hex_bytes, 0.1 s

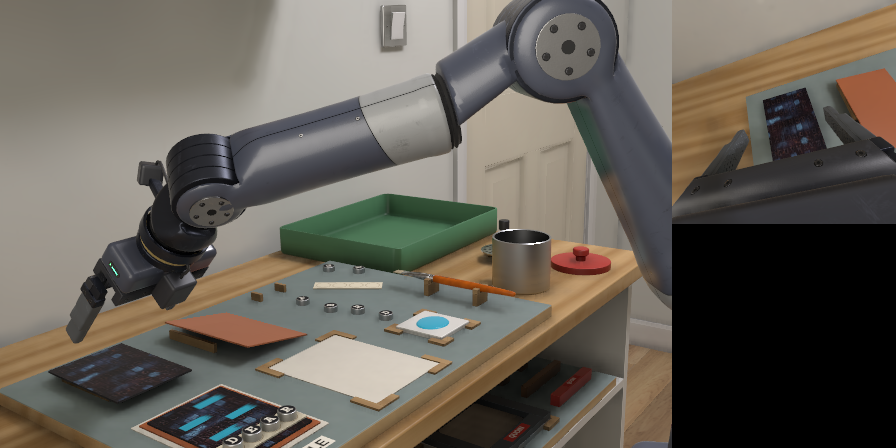R -242 304 840, -52 72 45, 65 0 76, 110. Camera 414, -1 25 97, 100 4 0

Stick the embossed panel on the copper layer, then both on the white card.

7B8800849800800800000
